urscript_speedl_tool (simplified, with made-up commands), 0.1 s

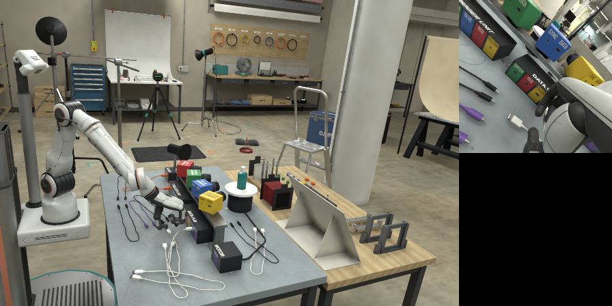R -193 797 1323, 10 99 -6, 87 -5 49, 14, tips 24 42 155, 25 92 157, 9 62 105, -14 57 94, -30 56 84. Base. Camera 836, 2 31 95, 100 -8 0

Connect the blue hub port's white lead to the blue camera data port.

speedl(in_tool([0.066, -0.007, 0.078, 0.00, 0.00, 0.00]), a=5)
rq_move(230)
set_thumb([0.000, 0.000, 0.000])
set_index([0.000, 0.000, 0.000])
set_middle([0.000, 0.000, 0.000])
set_ring([0.000, 0.000, 0.000])
set_little([0.000, 0.000, 0.000])
set_base([0.000, 0.000, 0.00])
